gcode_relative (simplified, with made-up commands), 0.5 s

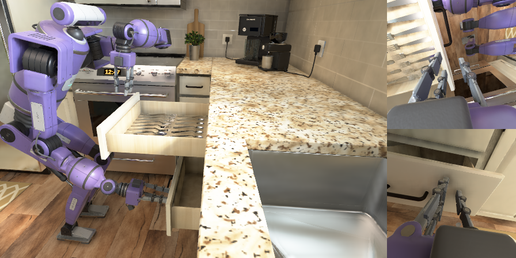R 582 -255 477, 98 4 -18, 3 -100 -5, 25. L 360 -50 913, -11 -1 -99, -99 1 11, 39. Camera 768 -1101 1198, -7 91 -41, 100 8 2

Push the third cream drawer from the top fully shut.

T1 G91 G1 X104.0 Y0.1 Z-0.1
T2 G91 G1 X71.9 Y77.6 Z18.7 A0.0 B-4.7 C0.0 S120.9
